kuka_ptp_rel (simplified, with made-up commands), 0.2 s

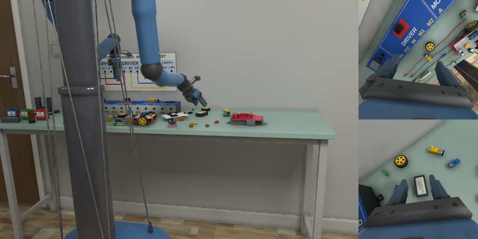R joints 11 1 79 -24 -38 -146, 557 -370 874, 62 -38 -69, -52 -85 1, 57. L joints -10 21 92 1 -112 133, 547 127 1025, 1 -2 -100, -85 -53 0, 94. Torso joints 819. Base. Camera -1348 -683 1270, 94 22 -24, 22 -98 -3

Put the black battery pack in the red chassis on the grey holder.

R: PTP_REL {A1 0.00, A2 0.04, A3 -3.52, A4 -3.76, A5 5.46, A6 3.12}
L: PTP_REL {A1 0.03, A2 -0.03, A3 0.05, A4 0.01, A5 -0.01, A6 -0.02}
